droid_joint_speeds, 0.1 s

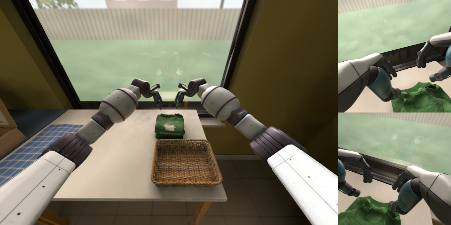R joints 95 24 -54 68 55 -61 40, 987 -61 133, -1 38 -92, 100 3 1, 41, tips 21 27 153, 30 88 154, 6 89 154. L joints 91 23 -48 70 49 -65 42, 983 69 128, 0 -37 -93, -100 -3 1, 40, tips 21 -27 153, 30 -88 154, 6 -88 155. Torso joints 414. Base. Head 0 35. Camera 232 0 583, 82 0 -57, 0 -100 0

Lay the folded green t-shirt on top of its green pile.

[-0.04, 0.07, -0.01, 0.12, 0.04, 0.11, -0.28, 0.66, 0.000, 0.000, 0.000, 0.000, 0.000, 0.000, 0.000, 0.000, 0.000, -0.05, 0.07, -0.01, 0.13, 0.05, 0.12, -0.27, 0.68, 0.000, -0.027, 0.003, 0.000, 0.019, 0.010, -0.003, 0.028, -0.001, 0.000, 0.000, 0.000, 0.00, 0.00, 0.00]
